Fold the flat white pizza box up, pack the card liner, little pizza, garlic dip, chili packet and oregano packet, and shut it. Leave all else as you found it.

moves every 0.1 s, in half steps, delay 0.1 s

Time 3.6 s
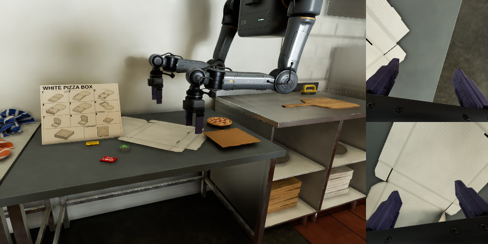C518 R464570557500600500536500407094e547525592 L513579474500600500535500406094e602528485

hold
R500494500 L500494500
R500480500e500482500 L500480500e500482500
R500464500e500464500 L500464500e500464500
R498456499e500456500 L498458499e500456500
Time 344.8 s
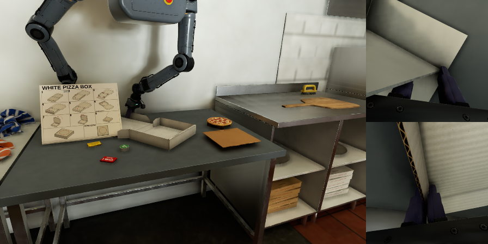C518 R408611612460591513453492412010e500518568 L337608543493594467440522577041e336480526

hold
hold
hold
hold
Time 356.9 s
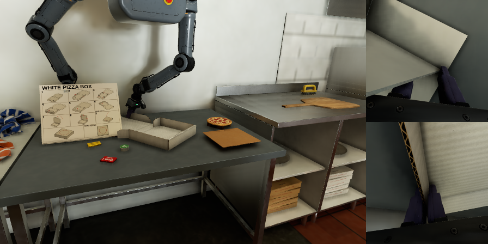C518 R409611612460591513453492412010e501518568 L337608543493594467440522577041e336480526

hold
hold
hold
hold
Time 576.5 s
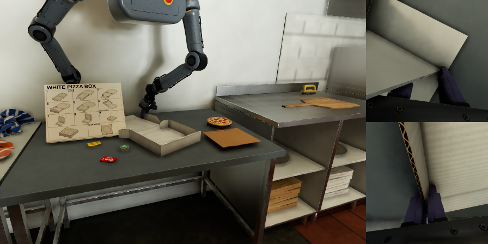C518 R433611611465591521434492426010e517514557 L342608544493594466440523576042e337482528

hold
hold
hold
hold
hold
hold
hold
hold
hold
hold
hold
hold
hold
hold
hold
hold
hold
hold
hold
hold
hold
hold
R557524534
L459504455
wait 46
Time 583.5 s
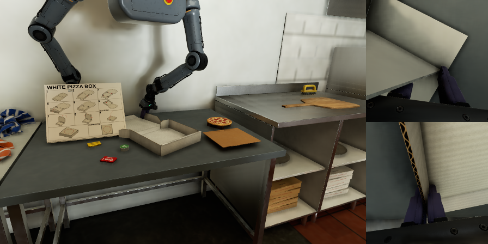C518 R434611611465591521434492426010e518514556 L342608544493594466439524576042e337482527

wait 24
R555524533510508483500
R557524534510510483500 L460506458
hold
R558524532 L462506459
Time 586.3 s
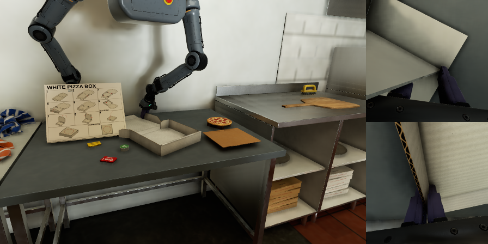C518 R434611611466591522432492427010e517514556 L342608544493594466439524576042e337482528

hold
R558524532 L464506458
R559524533
hold
R561524531
hold
R562524532
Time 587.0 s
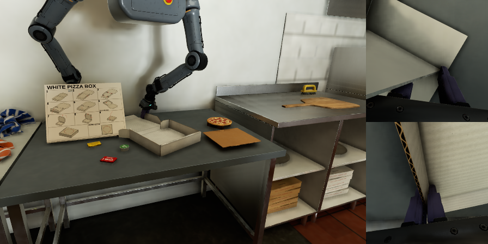C518 R434611611466591522432492427010e518514556 L342608545493594466440523576042e337482528

hold
R562524532
R563524531
hold
R563524531
hold
hold
R562524532
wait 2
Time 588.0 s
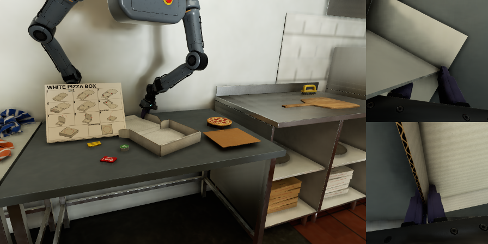C518 R434611611465591522432491427010e518514556 L342608545493594466440523576042e338482528

hold
hold
hold
hold
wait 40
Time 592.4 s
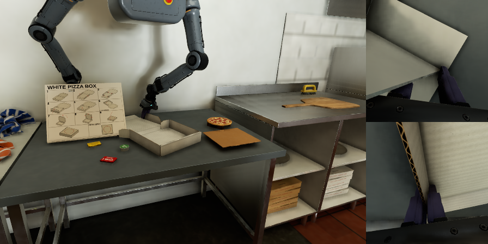C518 R435611611465591522432492427010e518514555 L343608545493594466440523576042e338482528

hold
hold
hold
hold
hold
hold
hold
hold
L459508455
R558524532
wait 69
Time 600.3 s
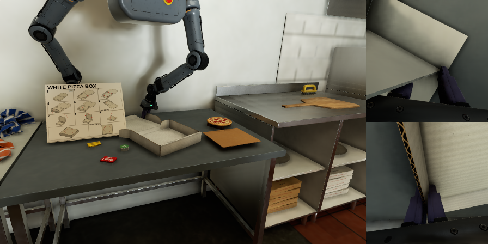C518 R435611611466591522432492427010e519514555 L343608545493594465440524576042e338482528

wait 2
R555524533508506482500
R557524534508508482500 L462508454
R558524532
R558524532510506483500
L464506455
R559524533
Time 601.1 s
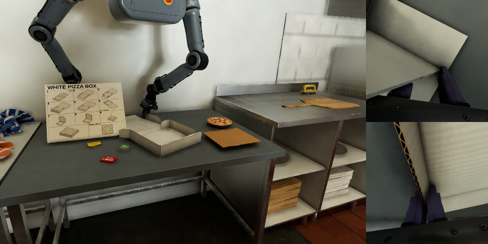C518 R436611611466591522430492429010e518514555 L343608545493594465439524576042e338482528

R561524531
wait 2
R562524532
hold
R563524531
hold
R565524532
hold
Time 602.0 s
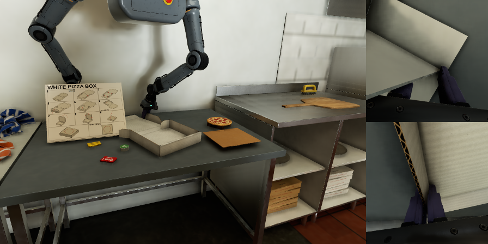C518 R436611611466591522430491429010e519513555 L343608545493594466440523576042e338482528

hold
hold
hold
hold
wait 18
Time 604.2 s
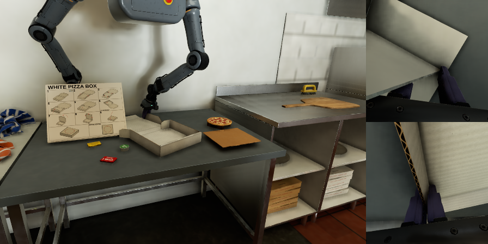C518 R436611611466591522430491429010e519513555 L343608545493594466440524576042e338482528

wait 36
L459508455
R559524533
hold
hold
hold
hold
hold
hold
hold
hold
hold
hold
hold
hold
hold
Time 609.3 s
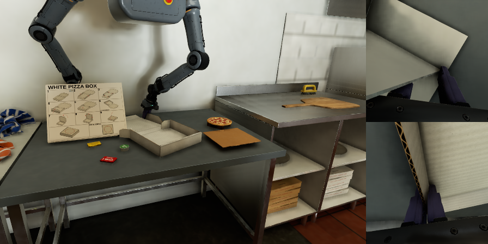C518 R437611611466591522430491429010e519513555 L343608545493594465440524576042e338482528

hold
hold
hold
hold
hold
hold
hold
hold
hold
hold
hold
L458508454
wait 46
L459508452
L460508453
R558524532
L462508454
hold
R561524531
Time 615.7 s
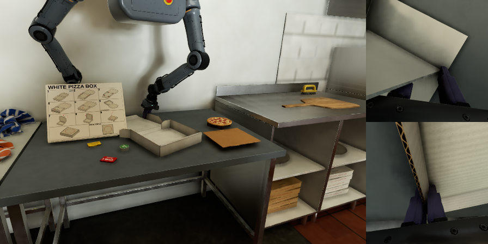C518 R437611611466591523430492429010e520513555 L343608545493594465440524576042e338482528

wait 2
R562524532
R563524531
hold
R565526532
hold
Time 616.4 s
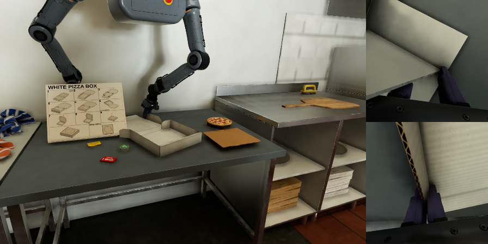C518 R437611611466591523430491429010e520513554 L343608545493594466440524576042e338482528

hold
hold
hold
hold
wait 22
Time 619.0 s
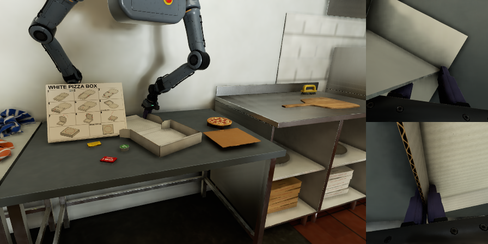C518 R438611611466591522430491429010e520513554 L343608545493594465440524576042e338482528

hold
hold
hold
hold
hold
hold
hold
hold
hold
hold
hold
hold
hold
hold
hold
hold
hold
hold
hold
hold
hold
hold
hold
hold
hold
L460508453
hold
hold
hold
hold
hold
hold
hold
hold
R559524530
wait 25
R556524531
hold
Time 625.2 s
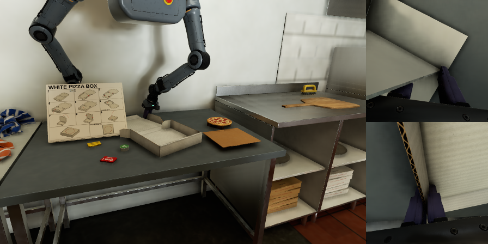C518 R438611611466591523430492429010e521513554 L344608545493594465440524576042e338482528

hold
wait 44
R556524531508506482500 L459510455
R556524531508510482500 L461510456
R558524532
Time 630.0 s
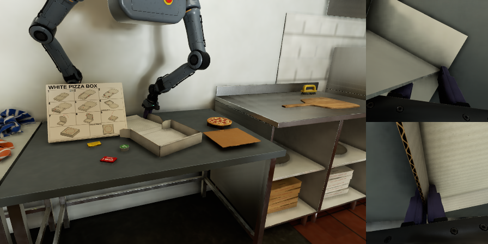C518 R439611611466591523429492430010e520513554 L344608545493593465439524576042e338482528

hold
R559524530
hold
R560524531
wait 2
R562524530
R563524531
L464510455
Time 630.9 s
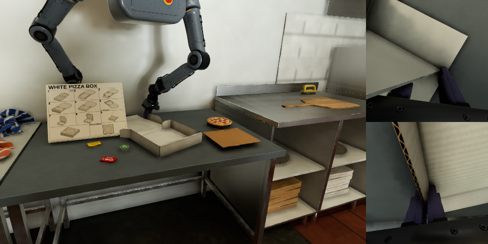C518 R439611611467591523428491431010e520513554 L344608545493593465440524576042e338482528

R563524531
hold
hold
R563524531
hold
hold
hold
R563524531 L462510454
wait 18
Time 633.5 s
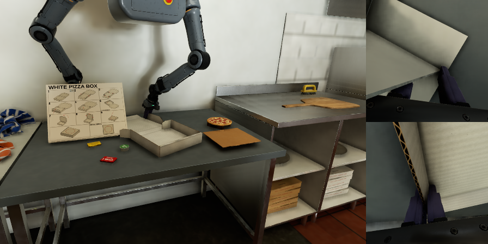C518 R439611611466591523428491431010e521513553 L344608545493594465440524576042e338482528

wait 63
R558524532
hold
hold
hold
hold
hold
hold
hold
hold
hold
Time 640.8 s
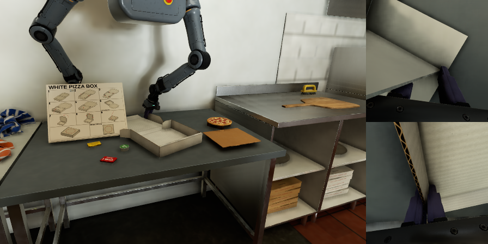C518 R440611611467591523428491431010e521513553 L344608545493593465440524576042e338482528

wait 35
L459508455
R559524530 L461508456
hold
hold
R562524530 L463508457
hold
hold
R563524531
hold
R564524529
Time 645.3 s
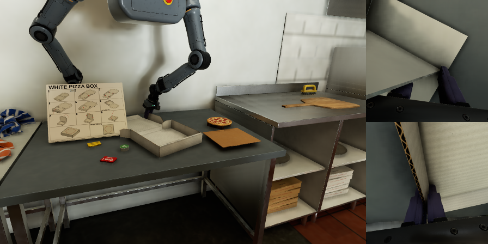C518 R440611611466591523428491431010e521512553 L344608545493593465440524576042e338482528

hold
R566524530
hold
hold
hold
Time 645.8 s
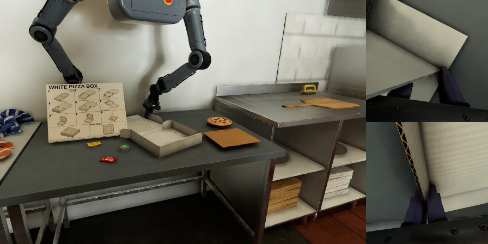C518 R440611611466591523428491431010e522512553 L344608545493594465440524576042e338482528

hold
hold
hold
hold
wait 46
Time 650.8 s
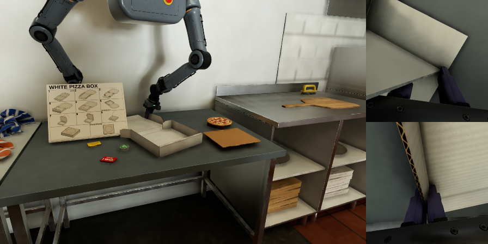C518 R441611611466591523428491431010e522512553 L344608545493594465440524576042e338482528

hold
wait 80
R556524531508506482500 L461510456
R559524530508508482500
L462510459
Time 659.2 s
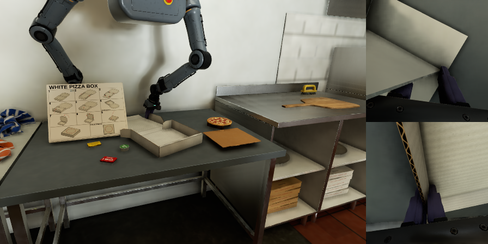C518 R441611611467591523428491431010e522512553 L344608545493593465439524576042e338482528

hold
R562524530
L463510460
hold
R562526530
hold
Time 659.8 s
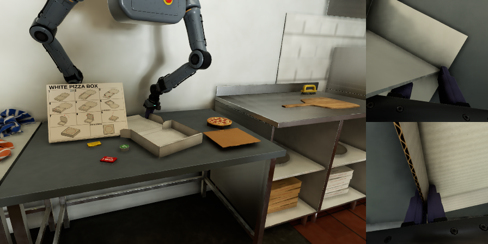C518 R441611610467591524427491432010e522512552 L344608545493593465440524576042e338482529

R564526529
L464510458
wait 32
R562526530
hold
hold
hold
hold
hold
hold
hold
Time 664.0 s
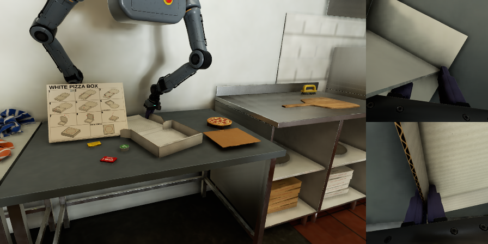C518 R442611610467591524427491432010e522512552 L344608545493593465440524576042e338483529

hold
hold
hold
hold
hold
hold
hold
hold
hold
hold
hold
hold
hold
hold
hold
hold
hold
hold
hold
hold
hold
hold
R562524530
L463508457
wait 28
R559524530
hold
hold
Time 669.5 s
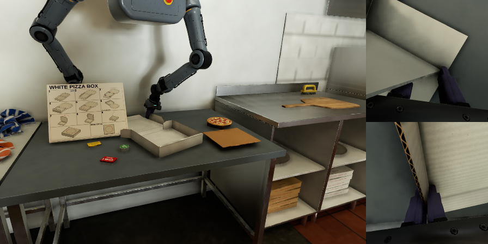C518 R442611610467591524427491432010e523512552 L345608545493593465439524576042e338482528

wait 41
R559524530 L461508460
R560524529
R562524530 L462508461
hold
R562524530
R563524531
hold
